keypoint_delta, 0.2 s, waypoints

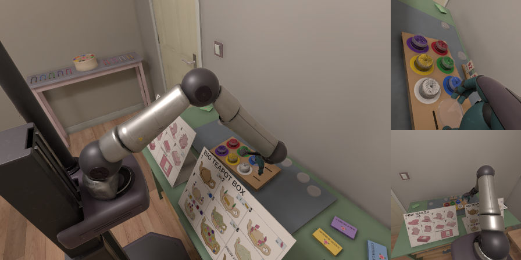R 234 713 609, 0 100 0, 14 0 99, 48, tips 15 15 124, 24 78 125, 6 77 125, -10 41 57, -22 41 51. Base. Camera 816, -4 62 78, 100 7 0

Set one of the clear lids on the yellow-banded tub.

R457501553501500516497500486t501513498i499492499m500495499r500500500l500500499 B500500500
